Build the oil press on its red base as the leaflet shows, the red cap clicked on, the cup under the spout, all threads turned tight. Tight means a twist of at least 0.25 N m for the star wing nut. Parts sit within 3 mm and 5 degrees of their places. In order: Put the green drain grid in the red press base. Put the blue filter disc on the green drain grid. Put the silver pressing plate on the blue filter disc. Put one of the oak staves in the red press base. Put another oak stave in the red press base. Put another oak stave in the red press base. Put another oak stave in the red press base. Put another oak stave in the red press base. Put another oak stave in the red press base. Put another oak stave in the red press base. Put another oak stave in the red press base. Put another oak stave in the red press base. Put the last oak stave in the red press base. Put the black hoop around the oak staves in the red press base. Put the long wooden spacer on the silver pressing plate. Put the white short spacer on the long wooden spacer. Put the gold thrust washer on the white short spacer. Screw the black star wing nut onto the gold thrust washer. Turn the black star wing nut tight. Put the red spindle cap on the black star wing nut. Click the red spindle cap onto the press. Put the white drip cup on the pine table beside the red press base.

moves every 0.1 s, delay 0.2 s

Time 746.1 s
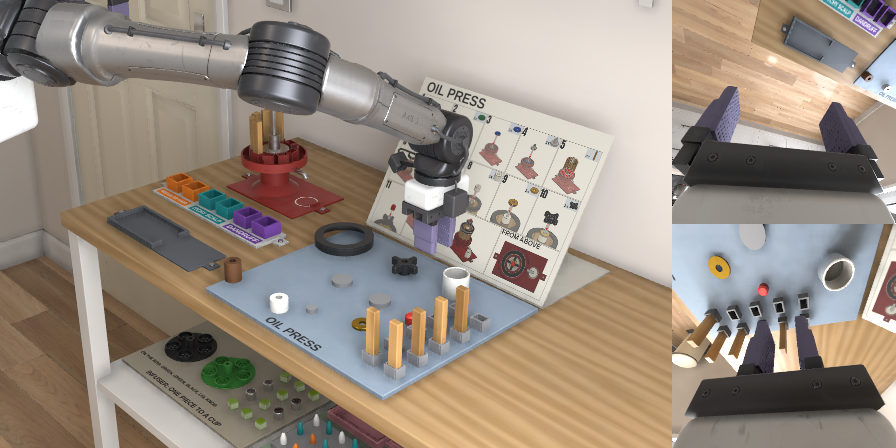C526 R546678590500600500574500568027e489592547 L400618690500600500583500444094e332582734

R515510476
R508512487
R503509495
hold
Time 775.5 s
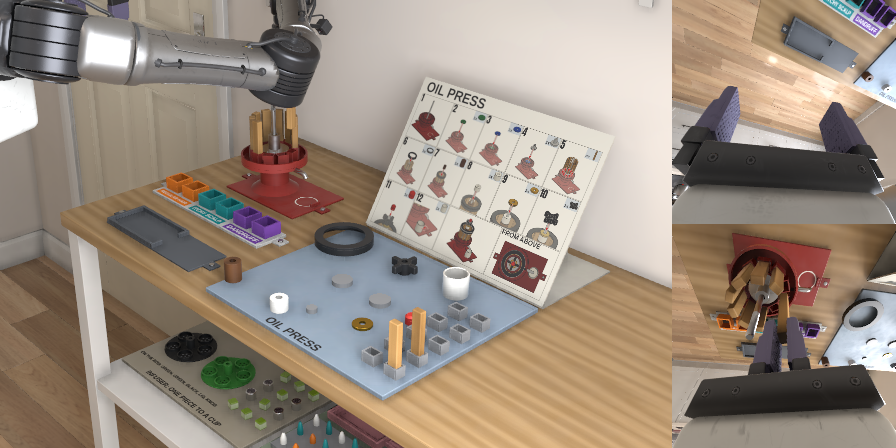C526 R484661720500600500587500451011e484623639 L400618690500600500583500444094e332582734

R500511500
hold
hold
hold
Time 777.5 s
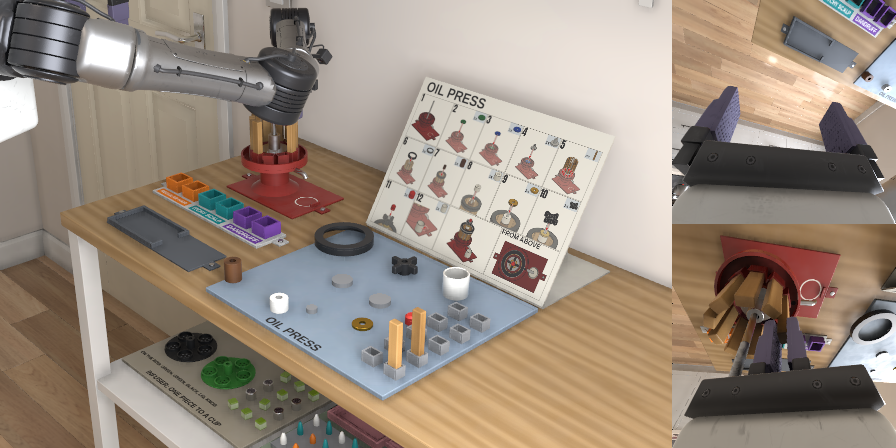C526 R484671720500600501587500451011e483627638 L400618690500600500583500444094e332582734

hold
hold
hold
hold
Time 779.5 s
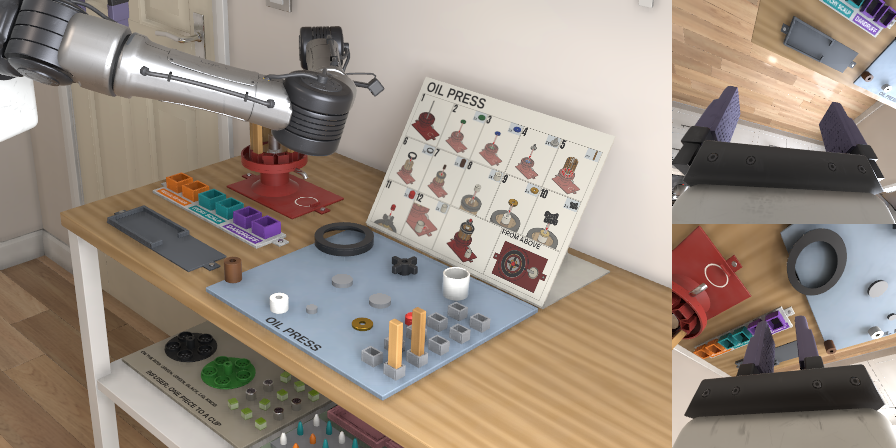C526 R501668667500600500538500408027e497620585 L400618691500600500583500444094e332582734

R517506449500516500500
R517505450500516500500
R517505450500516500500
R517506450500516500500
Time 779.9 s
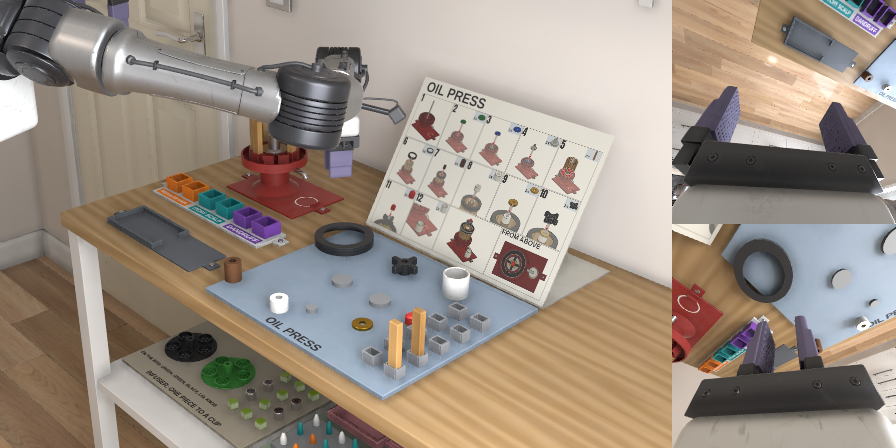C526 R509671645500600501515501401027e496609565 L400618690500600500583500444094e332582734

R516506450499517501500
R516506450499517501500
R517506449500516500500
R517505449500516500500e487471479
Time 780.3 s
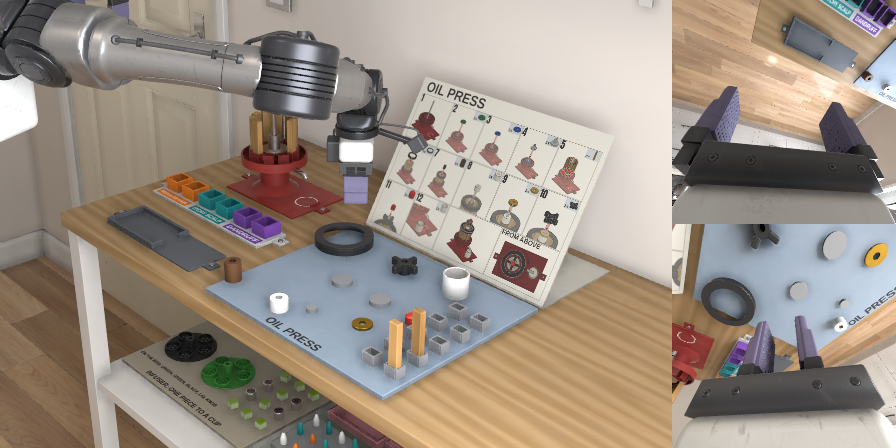C526 R516673623500600500489500401027e492594552 L400618691500600500583500444094e332582734

R517505450500516500500e487476481
R516506450500516500500
R516506450500516500500
R516506450500516500500
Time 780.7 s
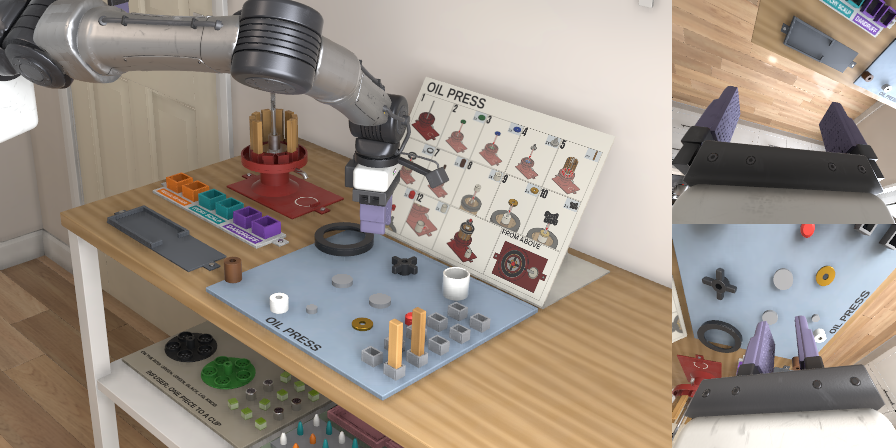C526 R523676601500600501465501406027e486583544 L400617691500600500583500444094e332582734

R517505450500517500500
R517505450499517500500
R516506451499516500500
R514508455500514500500
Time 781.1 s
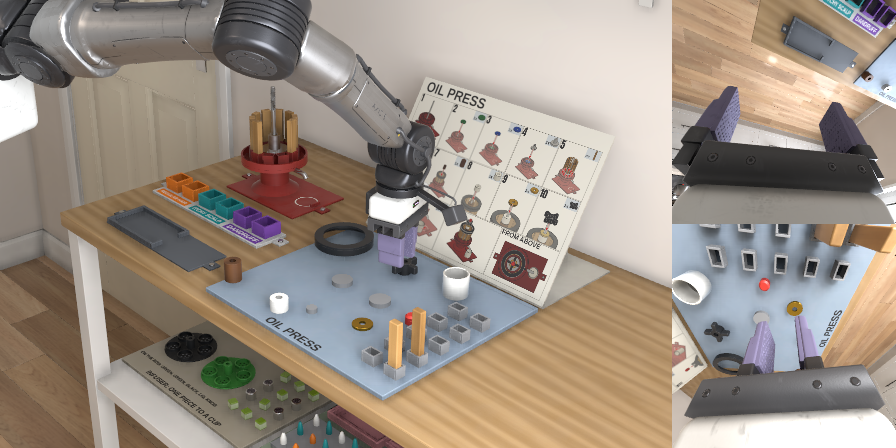C526 R531678579500600500443500418027e483577541 L400618690500600500583500444094e332582734

R512509462500513500500
R508510477500510500500
R504510490500506499500
R501506497499503499500
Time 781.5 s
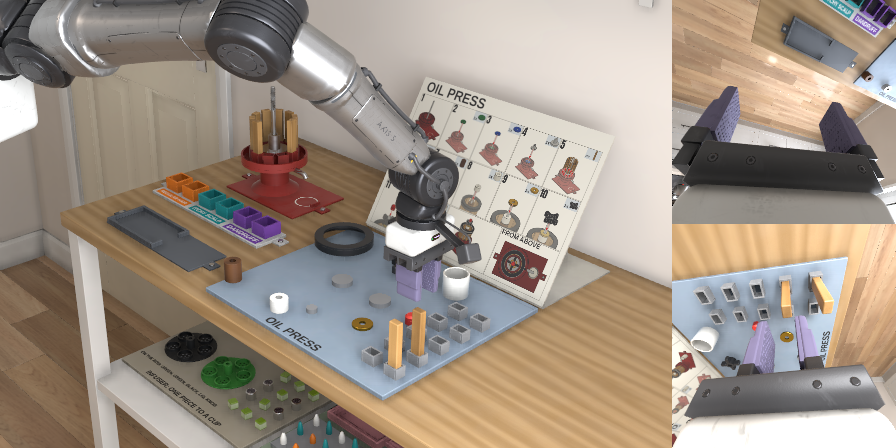C526 R536682563500600501428500430027e482578539 L400618690500600500583500444094e332582734

R500502499499501500500
R500500501
hold
hold
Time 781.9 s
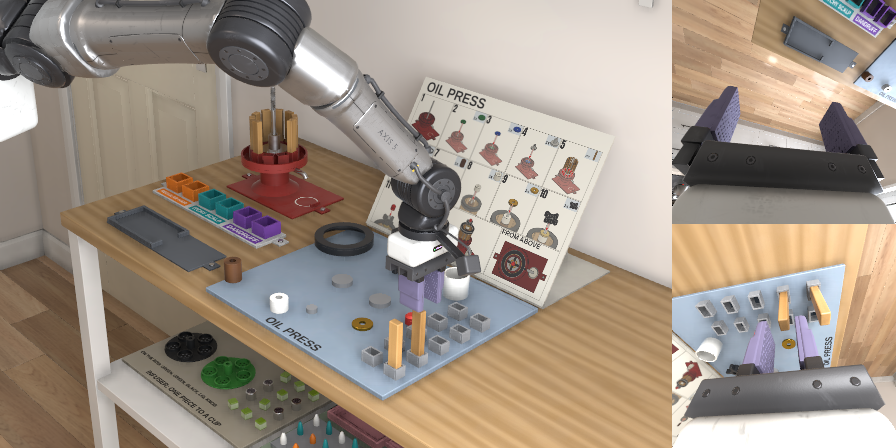C526 R536683562500600500427500432027e483579540 L400618690500600500583500444094e332582734

hold
R500506500500501500500
R499512501500502500500
R499514501500503500500
R500512501
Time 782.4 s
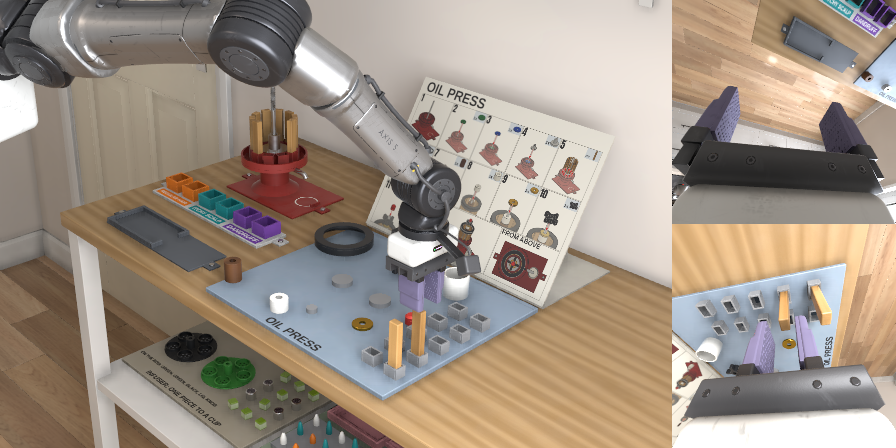C526 R536685562500600500426500433027e484581541 L400618690500600500583500444094e332582734

R500507501500501500500
hold
hold
R500500499500500500473
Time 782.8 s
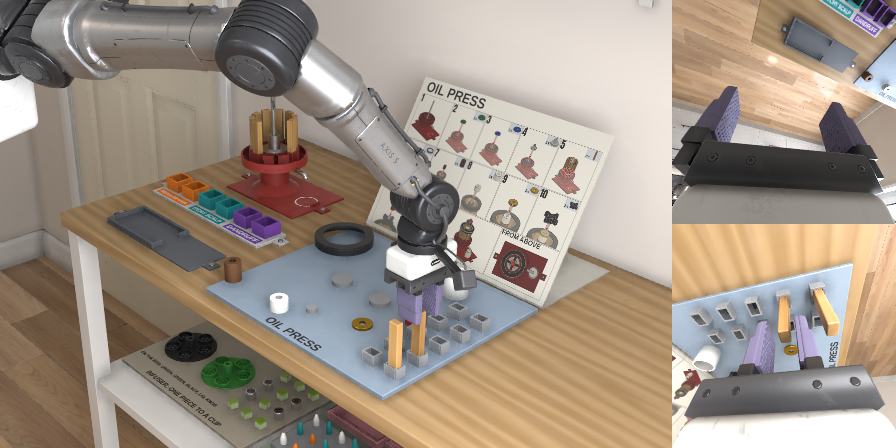C526 R536689563500600500424500435027e485583542 L400618691500600500583500444094e332582734

hold
R500500500
hold
hold
hold
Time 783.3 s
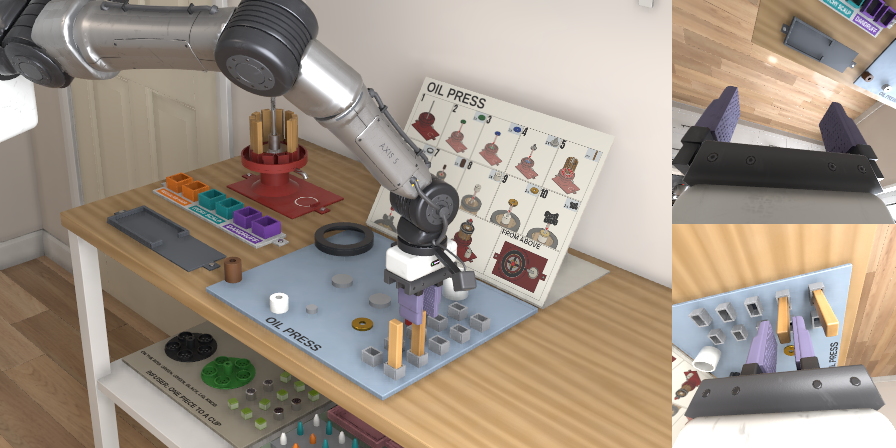C526 R536689562500600500424500435013e485583542 L400618690500600500583500444094e332582734

hold
hold
R500492500
R500482501
R498471508500496500500
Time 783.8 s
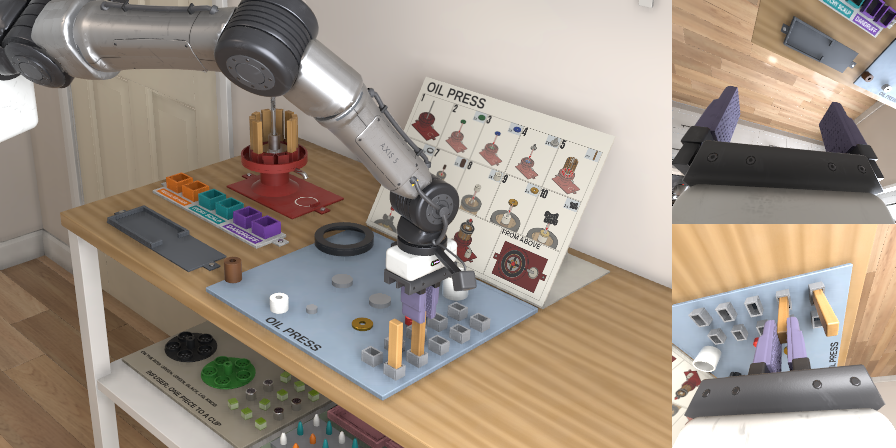C526 R536688562500600500424500435011e484582541 L400618691500600500583500444094e332582734

R494466518500491500500
R488471532500489500500
R483480544500489501500
R481486550500489501500
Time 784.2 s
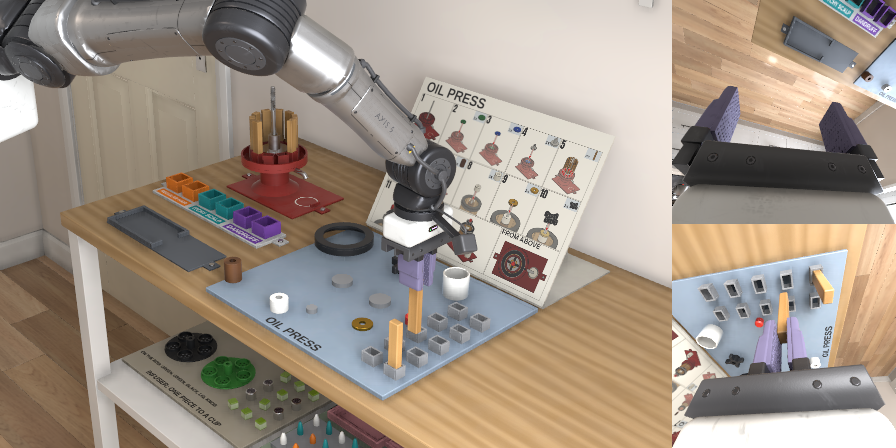C526 R533675570501600500431500427011e481574539 L400618690500600500583500444094e332582734

R481487551501488500500
R482486551501488500500e505508504
R482486550500489500500
R481486551500489500500
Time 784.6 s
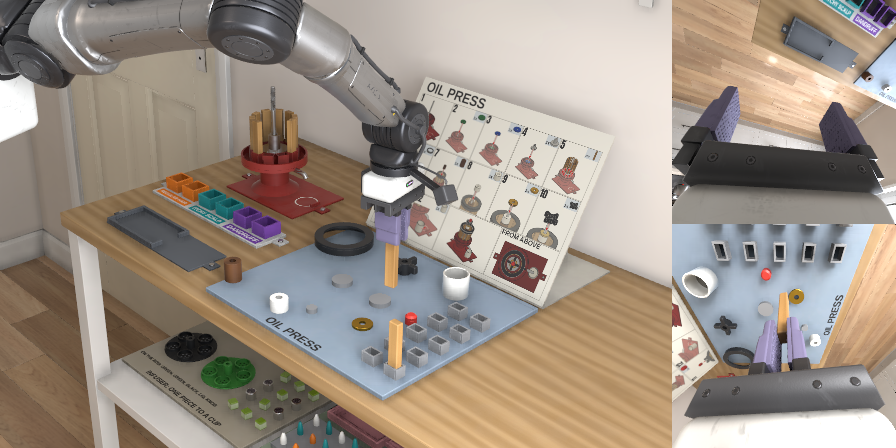C526 R525669592500600500445500416011e482574541 L400618690500600500583500444094e332582734

R481486551500489500500
R482487551500489500500
R482487550500488500500
R481486550500488500500
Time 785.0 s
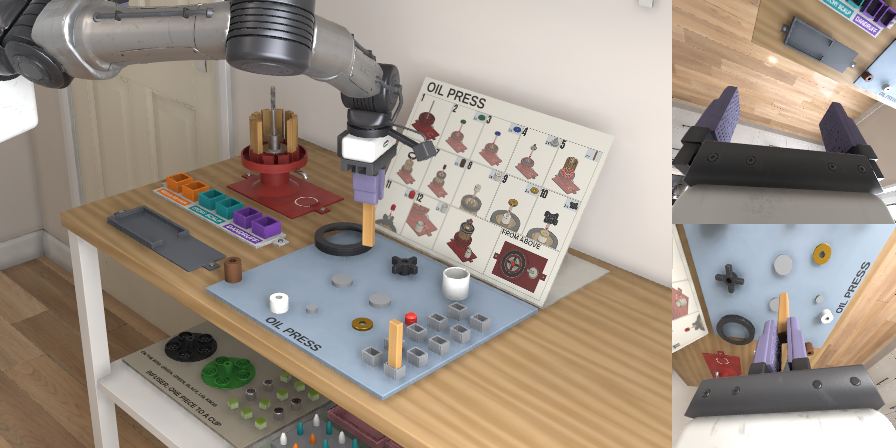C526 R517663614501600500460500408011e487582546 L400618690500600500583500444094e332582734

R481486550500489501500
R482487551500489501500
R482487551501489500500
R481486550501489500500
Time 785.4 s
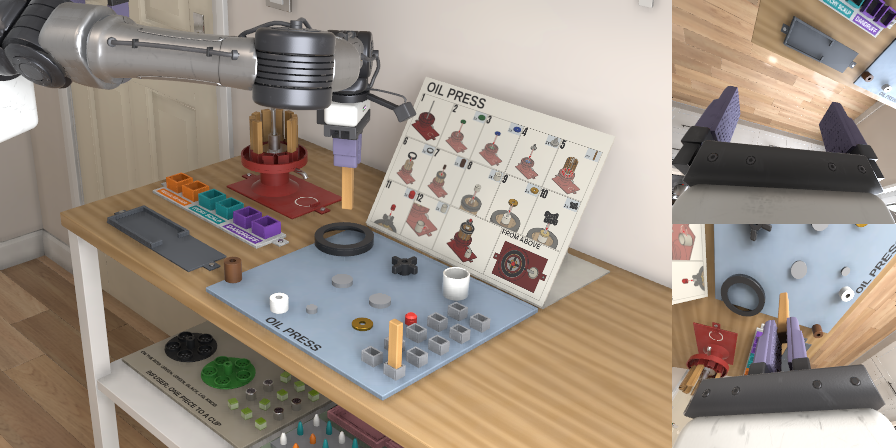C526 R509657636500600500477500403011e494599557 L400618690500600500583500444094e332582734

R481486550500488500500e509535548
R482487551500488500500e506532553
R482486551500488499500e503526556
R481488551500489500500e501518556
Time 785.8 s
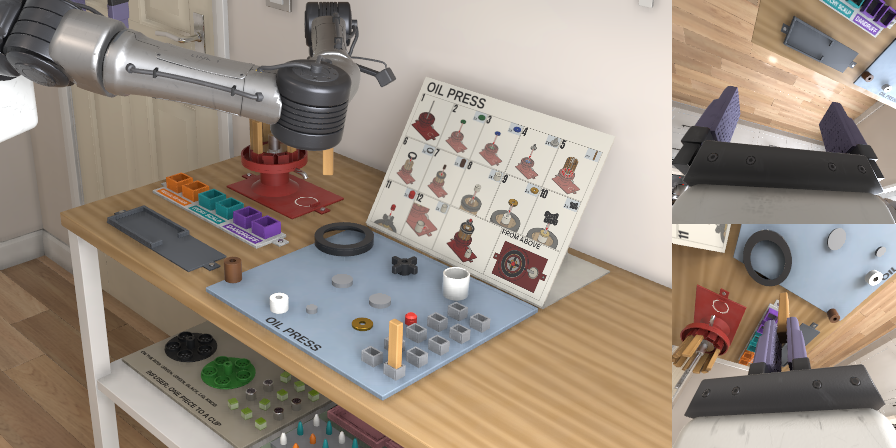C526 R500651658500600500494500400011e497615577 L400617690500600500583500444094e332582734

R481488551500489500500e500506555
R481490551500489500500e499496552
R481491551500488500500e496492553
R481494552500488500500e494488550
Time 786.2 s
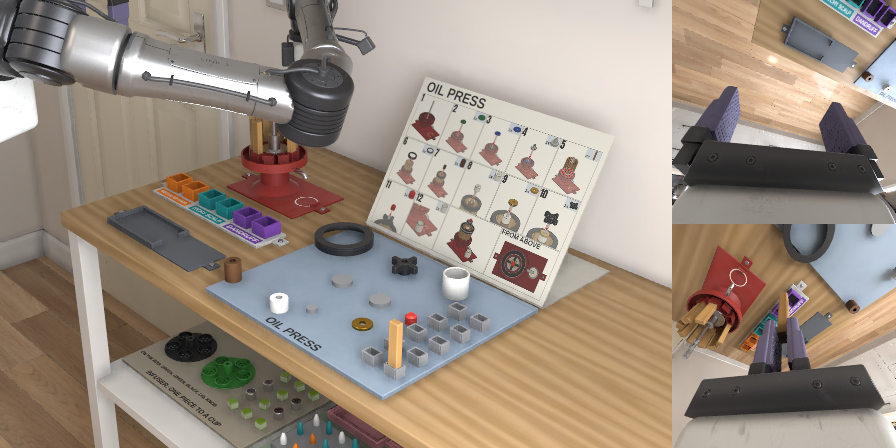C526 R492645680500600500511500401011e497619601 L400618690500600500583501444094e332582734

R480496552501488500500e490490551
R481498552501489500500
R481504550500489500500
R485520539500489499500
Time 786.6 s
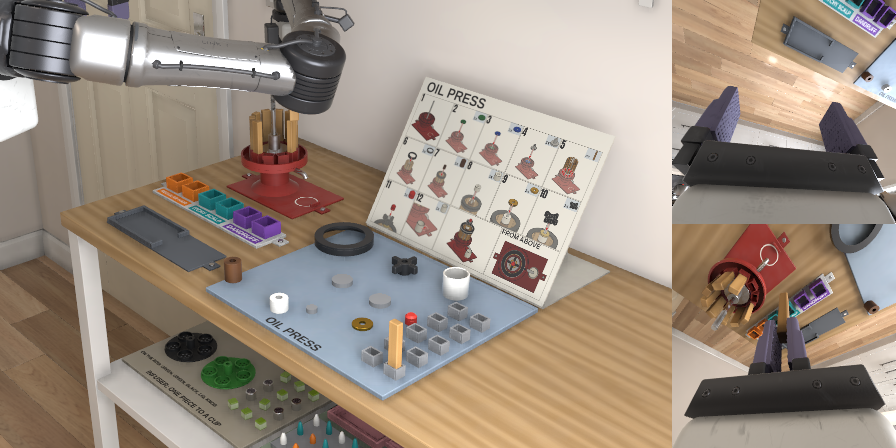C526 R484643703500600500528500404011e493616624 L400618690500600500583500444094e332582734

R490535525501489499500
R496545511
R500545503
R501535500
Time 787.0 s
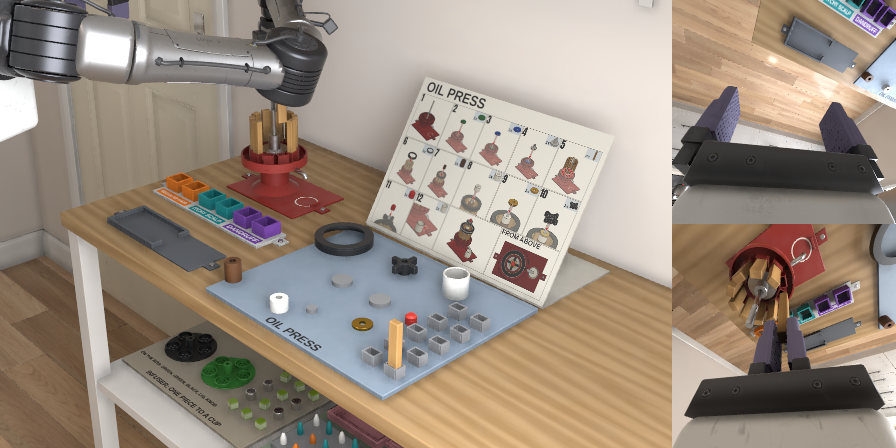C526 R479656715501600500542499409011e487621635 L400618690500600500583500444094e332582734

R500522499
R500510499
hold
R501500500
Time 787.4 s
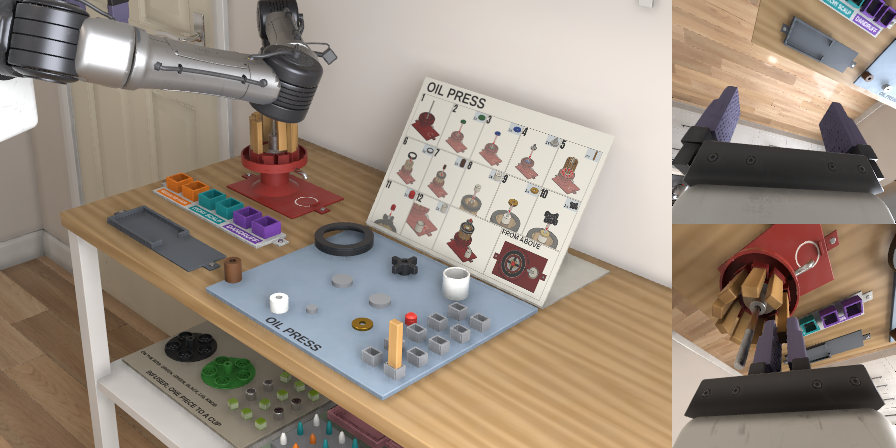C526 R479667715501600500541500409011e485626634 L400618690500600500583500444094e332582734

hold
R500500500500499500500
R499501500
R499503500501499500500
R499505500
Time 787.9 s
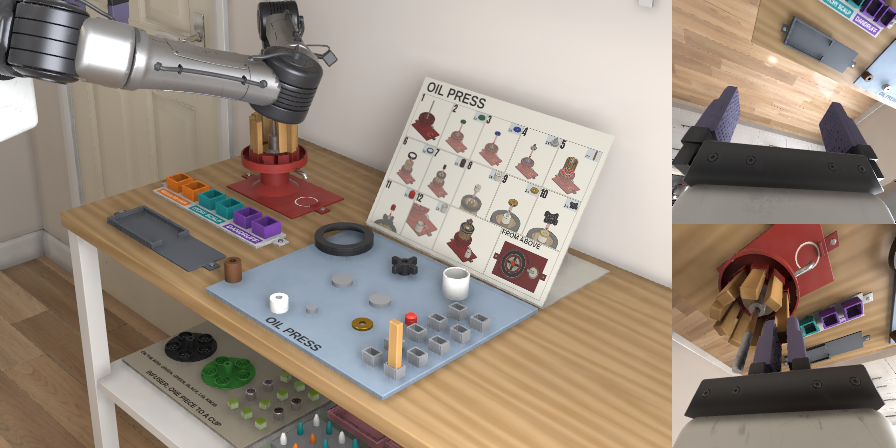C526 R479667715501600500542500409011e485626634 L400618690500600500583500444094e332582734

R500505499
R500505500
R500505500
R500506500e501498500
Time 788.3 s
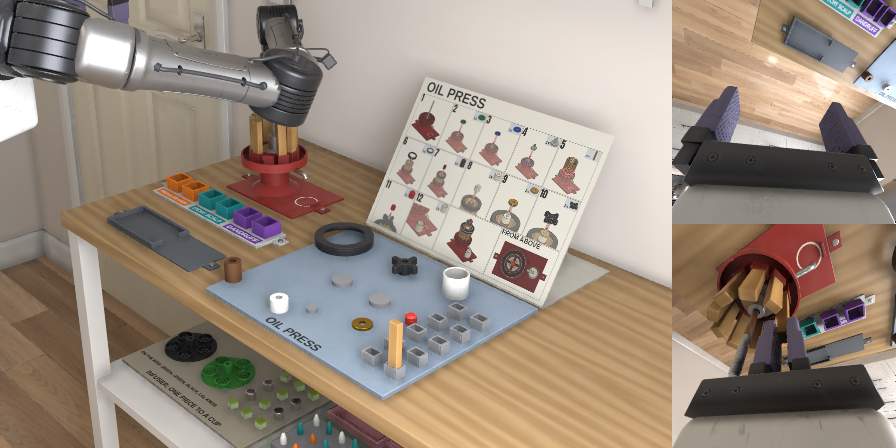C526 R479669715501600501543501410011e485627633 L400618690500600500583500444094e332582734

R500505500e501498500
hold
R500501500
hold
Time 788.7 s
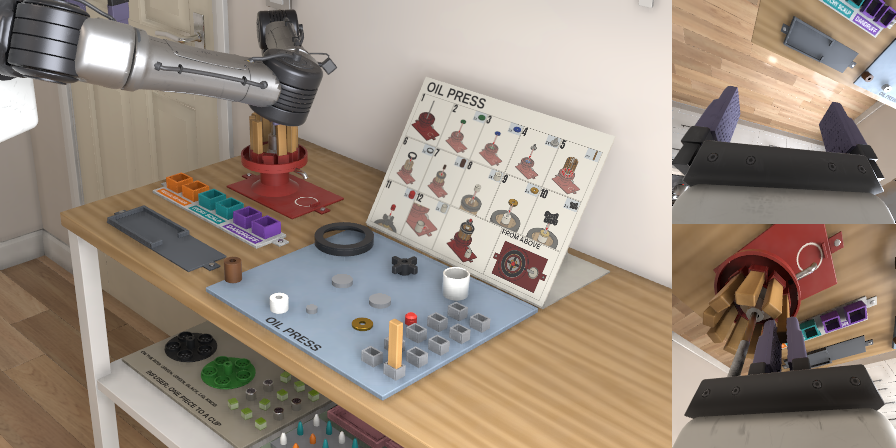C526 R479671715501600501543501410011e485627633 L400618690500600500583500444094e332582734

R500500500
R500500500500500500510
hold
hold
hold
